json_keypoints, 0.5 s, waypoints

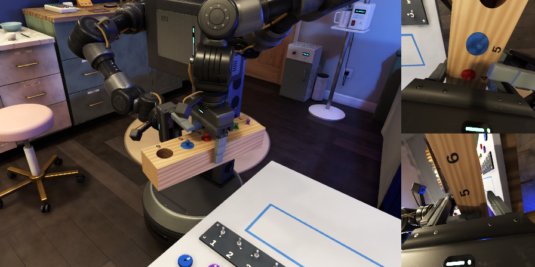R 454 360 114, 26 96 -3, -8 -1 -100, 85. L 430 397 107, -3 -5 -100, -24 -97 5, 75. Camera 876 751 482, -66 -56 -51, -66 75 3
{"right": {"points": [422.9, 244.5, 118.2, 458.4, 360.9, 166.4, 449.9, 359.6, 62.1]}, "left": {"points": [433.5, 402.4, 227.1, 419.0, 350.7, 109.7, 441.9, 442.8, 104.8]}}

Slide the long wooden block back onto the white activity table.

{"right": {"points": [410.3, 201.3, 119.0, 445.6, 317.6, 167.6, 437.7, 316.6, 63.3]}, "left": {"points": [436.0, 431.0, 229.0, 422.5, 383.2, 111.7, 442.7, 465.6, 106.7]}}
